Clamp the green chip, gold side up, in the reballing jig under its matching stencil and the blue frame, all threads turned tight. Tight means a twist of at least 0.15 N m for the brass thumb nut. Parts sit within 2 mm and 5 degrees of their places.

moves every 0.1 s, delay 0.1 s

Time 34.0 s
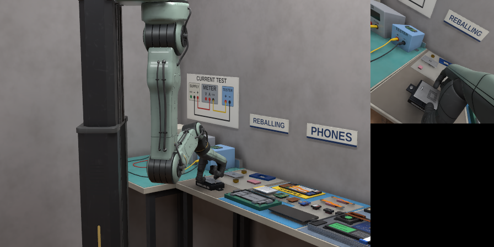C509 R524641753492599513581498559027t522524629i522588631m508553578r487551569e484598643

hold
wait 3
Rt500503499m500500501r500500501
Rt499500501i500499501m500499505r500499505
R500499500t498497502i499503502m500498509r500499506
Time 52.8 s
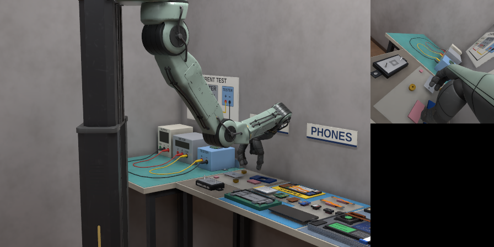C509 R568626770497600505435494576068t520513649i531600650m508600650r487548580e530579689

R507503502500499500500t500489500i500510500m500511500
R507504502t500489500i500510500m500511500
R507504503500499499500t500489500i500511500m500511500
R507503503501499499500t500489499i500508500m500511500
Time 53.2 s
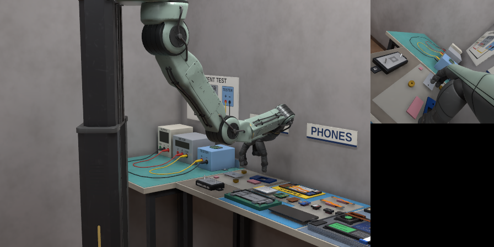C509 R571628771497600505434494575097t519498649i531614650m508614650r487548580e533576691

R506502503501498499500i500507500
R506503502t500496499
R506504502500499499500
R506504502500499499500
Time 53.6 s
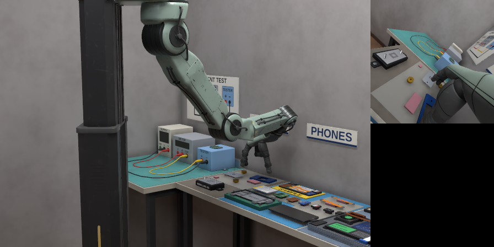C509 R574630772498600505432495573115t519489648i531623650m508623650r487548580e535574693

R506503502
R505503502500499500500
R505503502
R505503502500499499500
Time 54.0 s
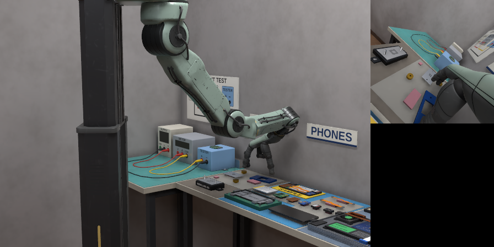C509 R576631773498600505431495572115t519489648i531623650m508623650r487548580e538571695

R504504501
R504503502500499499500
R504503502
R504503501501499500500
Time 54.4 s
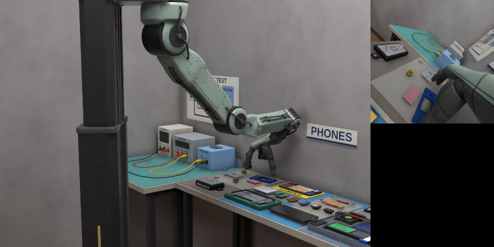C509 R579633774500600505430496571115t519489648i531623650m508623650r487548580e540569696

R503504500
R503504501500499499500
R503504501
R502503501
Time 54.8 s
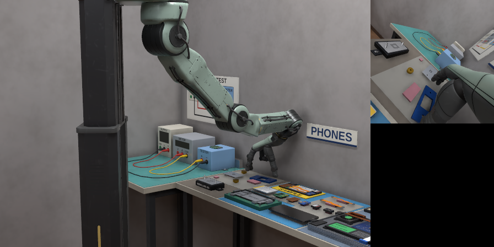C509 R580635775500600506429496570115t519489648i531623650m508623650r487548580e541567697

R501503500
R501503500
R502503501
hold
